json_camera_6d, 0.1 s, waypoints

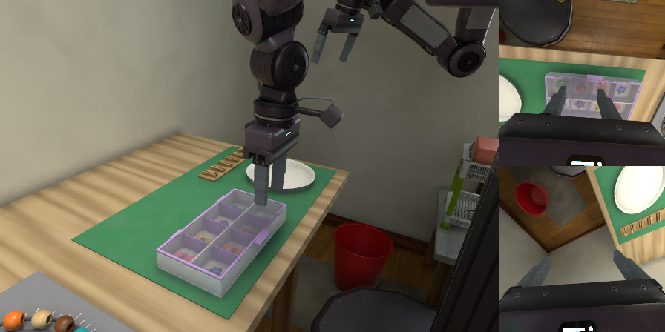R 224 -302 907, -21 79 58, -79 21 -58, 110. L 34 40 559, -4 91 42, -49 35 -80, 53. Camera 1169, 3 -91 -42
{"right": {"position": [0.224, -0.302, 0.907], "rotation": [0.578, 0.579, -0.575, -0.788, 0.214, -0.577], "gripper": 0.110}, "left": {"position": [0.034, 0.040, 0.559], "rotation": [0.872, 0.238, -0.427, -0.487, 0.352, -0.799], "gripper": 0.053}}

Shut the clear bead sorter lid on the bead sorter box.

{"right": {"position": [0.224, -0.301, 0.907], "rotation": [0.578, 0.578, -0.575, -0.788, 0.214, -0.577], "gripper": 0.110}, "left": {"position": [0.037, 0.018, 0.572], "rotation": [0.875, 0.232, -0.424, -0.483, 0.357, -0.800], "gripper": 0.053}}
